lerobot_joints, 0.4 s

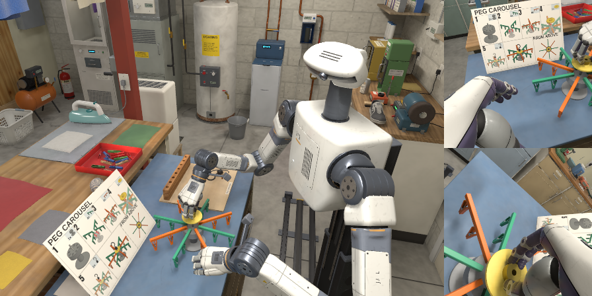R joints 8 27 -14 119 41 -80 -28, 472 -173 161, 12 -9 -99, 59 80 0, 20, tips 15 24 125, 24 58 125, 6 59 126, -10 43 56, -22 42 51. L joints 10 41 -19 127 58 -69 30, 429 123 228, -19 -47 -87, -93 36 1, 96, tips 15 12 123, 21 -106 124, 4 -106 125, -13 -107 122, -28 -104 102. Torso joints 877. Base. Camera 559 777 1016, -18 -84 -51, -98 21 1
{"right_j1.pos": 8.0, "right_j2.pos": 26.7, "right_j3.pos": -14.0, "right_j4.pos": 118.9, "right_j5.pos": 40.6, "right_j6.pos": -80.1, "right_j7.pos": -27.9, "right_grip.pos": 20, "right_thumb_x.pos": 15.0, "right_thumb_y.pos": 23.9, "right_thumb_z.pos": 124.7, "right_index_x.pos": 24.0, "right_index_y.pos": 57.8, "right_index_z.pos": 125.4, "right_middle_x.pos": 6.4, "right_middle_y.pos": 59.0, "right_middle_z.pos": 125.5, "right_ring_x.pos": -10.0, "right_ring_y.pos": 42.7, "right_ring_z.pos": 55.7, "right_little_x.pos": -21.8, "right_little_y.pos": 41.6, "right_little_z.pos": 51.0, "left_j1.pos": 9.8, "left_j2.pos": 41.2, "left_j3.pos": -19.2, "left_j4.pos": 126.6, "left_j5.pos": 58.1, "left_j6.pos": -68.9, "left_j7.pos": 29.8, "left_grip.pos": 100, "left_thumb_x.pos": 15.0, "left_thumb_y.pos": 12.0, "left_thumb_z.pos": 123.1, "left_index_x.pos": 21.1, "left_index_y.pos": -105.7, "left_index_z.pos": 124.2, "left_middle_x.pos": 4.0, "left_middle_y.pos": -106.2, "left_middle_z.pos": 125.3, "left_ring_x.pos": -12.6, "left_ring_y.pos": -106.9, "left_ring_z.pos": 121.5, "left_little_x.pos": -28.2, "left_little_y.pos": -104.4, "left_little_z.pos": 102.2, "t1.pos": 877.3, "forward.pos": 0.0, "left.pos": 0.0, "turn_left.pos": 0.0}

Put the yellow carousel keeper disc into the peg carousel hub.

{"right_j1.pos": 7.6, "right_j2.pos": 26.5, "right_j3.pos": -14.1, "right_j4.pos": 118.5, "right_j5.pos": 40.4, "right_j6.pos": -79.2, "right_j7.pos": -28.2, "right_grip.pos": 5, "right_thumb_x.pos": 15.9, "right_thumb_y.pos": 38.9, "right_thumb_z.pos": 120.7, "right_index_x.pos": 22.6, "right_index_y.pos": 51.3, "right_index_z.pos": 123.2, "right_middle_x.pos": 5.6, "right_middle_y.pos": 51.6, "right_middle_z.pos": 122.6, "right_ring_x.pos": -10.1, "right_ring_y.pos": 43.0, "right_ring_z.pos": 55.5, "right_little_x.pos": -21.3, "right_little_y.pos": 41.2, "right_little_z.pos": 51.8, "left_j1.pos": 9.8, "left_j2.pos": 41.3, "left_j3.pos": -19.1, "left_j4.pos": 126.6, "left_j5.pos": 58.2, "left_j6.pos": -68.8, "left_j7.pos": 29.7, "left_grip.pos": 100, "left_thumb_x.pos": 15.0, "left_thumb_y.pos": 12.0, "left_thumb_z.pos": 123.1, "left_index_x.pos": 21.1, "left_index_y.pos": -105.6, "left_index_z.pos": 124.2, "left_middle_x.pos": 4.0, "left_middle_y.pos": -106.2, "left_middle_z.pos": 125.3, "left_ring_x.pos": -12.6, "left_ring_y.pos": -106.9, "left_ring_z.pos": 121.5, "left_little_x.pos": -28.2, "left_little_y.pos": -104.4, "left_little_z.pos": 102.2, "t1.pos": 877.3, "forward.pos": 0.0, "left.pos": 0.0, "turn_left.pos": 0.0}
